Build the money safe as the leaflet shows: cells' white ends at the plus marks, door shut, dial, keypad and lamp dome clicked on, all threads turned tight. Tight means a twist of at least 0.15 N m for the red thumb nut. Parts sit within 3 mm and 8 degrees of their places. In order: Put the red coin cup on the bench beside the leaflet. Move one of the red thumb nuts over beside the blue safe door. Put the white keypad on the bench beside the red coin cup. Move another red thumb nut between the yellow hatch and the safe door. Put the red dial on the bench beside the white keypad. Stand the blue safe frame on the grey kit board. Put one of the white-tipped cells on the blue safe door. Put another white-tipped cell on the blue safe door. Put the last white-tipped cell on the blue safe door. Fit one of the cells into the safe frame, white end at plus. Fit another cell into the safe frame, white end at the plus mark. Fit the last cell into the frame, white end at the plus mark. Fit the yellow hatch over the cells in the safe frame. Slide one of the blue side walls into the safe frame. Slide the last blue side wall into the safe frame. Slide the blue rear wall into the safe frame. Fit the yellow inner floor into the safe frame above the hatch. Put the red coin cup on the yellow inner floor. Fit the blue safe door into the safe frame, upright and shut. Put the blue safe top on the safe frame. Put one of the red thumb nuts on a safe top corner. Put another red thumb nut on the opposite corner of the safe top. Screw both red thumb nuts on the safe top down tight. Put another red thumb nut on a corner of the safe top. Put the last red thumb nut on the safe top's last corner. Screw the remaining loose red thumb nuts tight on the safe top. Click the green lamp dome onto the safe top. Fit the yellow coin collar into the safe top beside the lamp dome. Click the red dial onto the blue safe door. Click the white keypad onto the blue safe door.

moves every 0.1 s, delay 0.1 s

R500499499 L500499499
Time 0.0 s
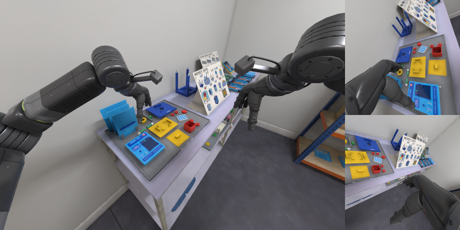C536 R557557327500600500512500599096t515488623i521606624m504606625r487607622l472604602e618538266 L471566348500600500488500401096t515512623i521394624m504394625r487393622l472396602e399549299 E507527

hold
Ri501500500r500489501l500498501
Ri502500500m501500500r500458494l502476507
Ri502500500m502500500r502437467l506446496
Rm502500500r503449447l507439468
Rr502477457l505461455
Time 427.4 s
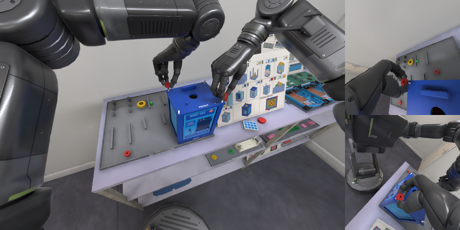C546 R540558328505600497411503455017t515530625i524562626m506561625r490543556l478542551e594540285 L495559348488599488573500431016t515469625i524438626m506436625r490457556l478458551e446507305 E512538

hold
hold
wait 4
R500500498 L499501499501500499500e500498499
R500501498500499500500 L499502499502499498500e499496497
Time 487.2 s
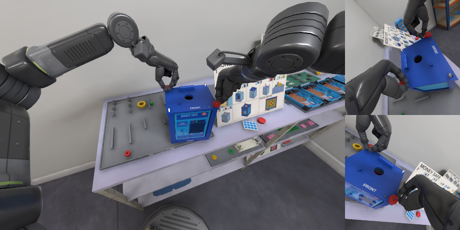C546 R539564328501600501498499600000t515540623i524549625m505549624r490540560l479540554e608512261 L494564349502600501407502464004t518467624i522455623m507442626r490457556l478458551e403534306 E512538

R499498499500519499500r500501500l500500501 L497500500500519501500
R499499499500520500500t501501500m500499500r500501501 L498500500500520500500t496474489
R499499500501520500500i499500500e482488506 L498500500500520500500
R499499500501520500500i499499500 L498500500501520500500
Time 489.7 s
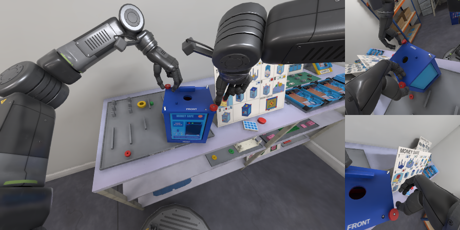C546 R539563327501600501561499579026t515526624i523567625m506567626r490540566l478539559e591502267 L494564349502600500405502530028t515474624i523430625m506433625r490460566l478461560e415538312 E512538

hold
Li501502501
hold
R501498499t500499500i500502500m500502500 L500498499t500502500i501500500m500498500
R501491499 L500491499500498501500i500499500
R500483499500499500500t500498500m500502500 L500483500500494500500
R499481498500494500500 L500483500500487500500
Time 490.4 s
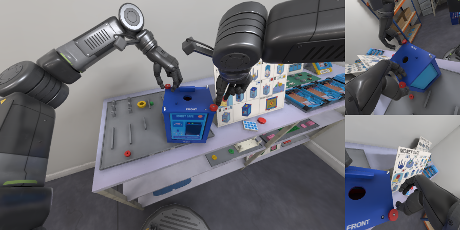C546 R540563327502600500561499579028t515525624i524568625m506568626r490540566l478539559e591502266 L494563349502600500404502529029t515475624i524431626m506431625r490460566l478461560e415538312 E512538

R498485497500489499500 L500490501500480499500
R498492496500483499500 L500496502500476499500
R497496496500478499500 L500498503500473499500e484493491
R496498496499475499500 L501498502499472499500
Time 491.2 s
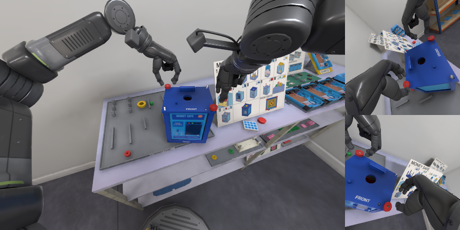C546 R537557325504600501518499598030t515524624i524569625m506569626r490540566l478539559e600504261 L494559351504600500406504467030t515476624i524430626m506431625r490460566l478461560e405532306 E512538

R496499495499474499500e517514496 L501498501499480499500
R497499496499477499500 L500499501500487499500
R497499496500481500500 L500499500500493500500
R498499497500488500500
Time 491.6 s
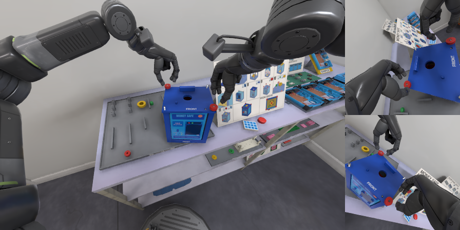C546 R535557324506600501480500598030t515524624i524569625m506569626r490540566l478539559e607511260 L494559352506600501419505441030t515476624i524430626m506431625r490460566l478461560e403528303 E512538

R499499498500494500500
hold
R500499499500499500500
hold
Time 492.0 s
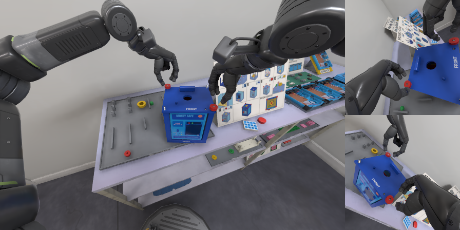C546 R535557323505600501472500596030t515524624i524569625m506569626r490540566l478539559e608512260 L494559352505600501420505440030t515476624i524430626m506431625r490460566l478461560e403528303 E512538

hold
R498503495499500501500 L500504498
R495507492 L500509498499500502500
R493509490499500502500 L499512499498500502500
R493508490499500502500 L500510499498500502500
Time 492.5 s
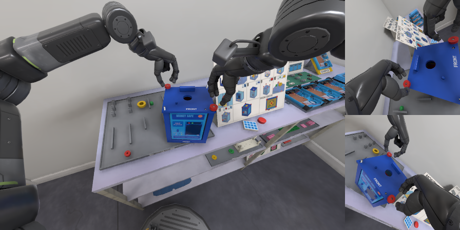C546 R534558322505600501471501596030t515524624i524569625m506569626r490540566l478539559e609512260 L494560352504600500420504440030t515476624i524430626m506431625r490460566l478461560e403529304 E512538

R493509490498500502500 L500507499
R494508490 L500502498500500501500
R496505493499500501500
hold
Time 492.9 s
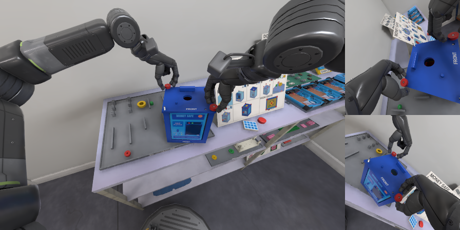C546 R531562319502600499471502596030t515524624i524569625m506569626r490540566l478539559e609513261 L494564352502600499420501440030t515476624i524430626m506431625r490460566l478461560e404530304 E512538

hold
Rt500503500i500497500m500496500 Lt500497500i500505499m500502500
Rt500505500i500495500m500494500 Lt500495500i500507499m500504500
Lt500495500m500504500
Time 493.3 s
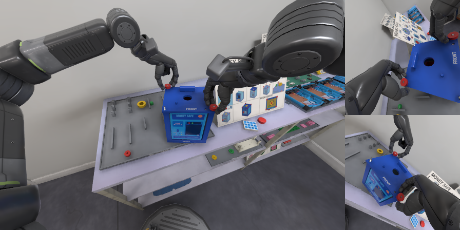C546 R531562318502600498471502596027t515525624i524567625m506567626r490540566l478539559e609513261 L493564352502600499420501440027t515475624i524433625m506432625r490460566l478461560e404530304 E512538

Rt500504500i500495500m500494499 Lt500496500i500504500m500504500
Rt500504500i500495500m500499499 Lt500496500i500504500m500504500
Rt500501500i500495500 Lt500501500i500504500m500504500
Rt500504499i500497499m500496499 Lt500499500i499500500m501500500
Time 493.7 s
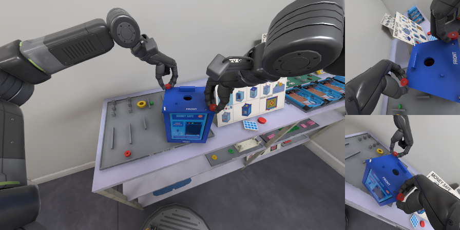C546 R531562318502600498471502596019t515529624i524562626m507564626r490540566l478539559e609513261 L494564352502600499420501440019t515471625i524438625m506436625r490460566l478461560e404530304 E512538

Rt501516495i499492497m499490496r500500498l500501498 Lt501486496i498505498m500505497r500500499l501500499
Rt502524492i498489496m499486495r500500497l501500497 Lt503473490i498511496m500511495r500500497l501500497
Rl501501497 L500499499t504467486i498516494m499515493
R500499499i498489496r500500497l501501498 Lr500500497l501500497
Rt502522492r500500497l501501498 Li497516494m499516493r500500497l501500498
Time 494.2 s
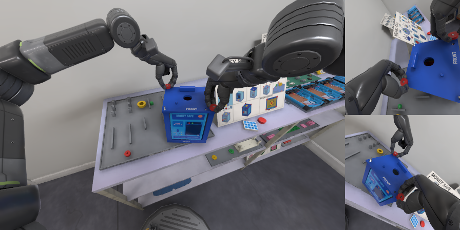C546 R531562318502600498471502596016t516531624i524561625m506563625r490540563l479539557e609513261 L493564352502600499420501440015t516468624i524439625m506437625r490460564l479460557e404530304 E512538

R500499499500501500500l500500498 Ll500500498
R500500499r500500497l500500498 Lr500500497l500500498
L500500499500501500500
R500501499500501500500r500501497l500501498 Lt503469486r500499497l500499498
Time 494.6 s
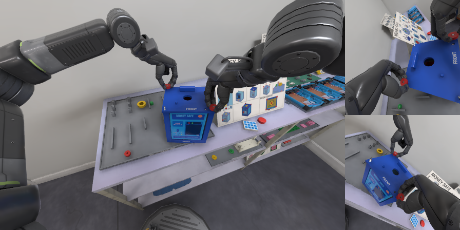C546 R531562318502600498472502596015t516531624i524560625m506562626r490540560l479540554e609513261 L493564352502600499420501440015t516468624i524440625m506438625r490460560l479460555e404530304 E512538

R500501499500502500500 L500500499500503500500
R500501499500508500500t502524491i498489496m500487494l500501498e494492500 L500500499500508500500e501501501
R500501499500515500500t502527489i497487495m499485493r500501499 L500500499500515500500t502469486r500499498l500499498
R500500499501519500500t503530487i497486494m499483492 L500500499501519500500
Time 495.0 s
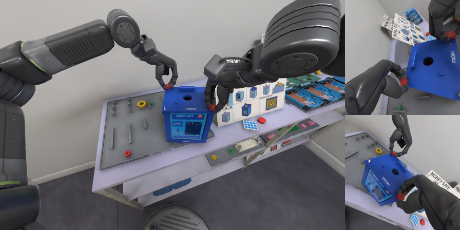C546 R531562318502600498476502597015t515531624i524560625m506563625r490541557l478541552e608512261 L493564352502600499417501444014t516468624i524440625m506438625r490459558l478459553e404530305 E512538

R500500499501520499500t505531486i497485494r499501499 L500500499500520500500
R501500499500520499500r499501499 L501500499500520500500t499469487m499514494r500498499
R501500499500520499500m500482492 L501500498500520500500
R501500499500520500500 L501500498501520500500t496470486m500512494
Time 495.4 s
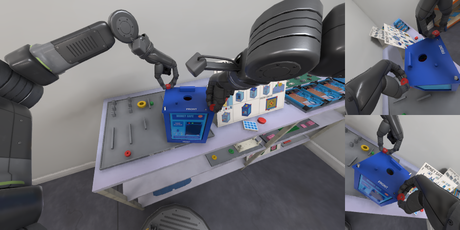C546 R531563318502600499501501600014t511532623i524559624m506563625r490542556l478542551e603507262 L494564352502600498406502467014t520468624i524438625m505439624r490458556l478459551e406534306 E512538

R501500499501520500500t510531487r500501499e481487504 L500500499501520500500
R501500499500520500500 L501500499500520500500t493471487m501513494
R501500499500521499500 L501500498500520500500
R501500499500520499500t512531486m498481491 L501500498500520500500t490472487i497517493e514502507
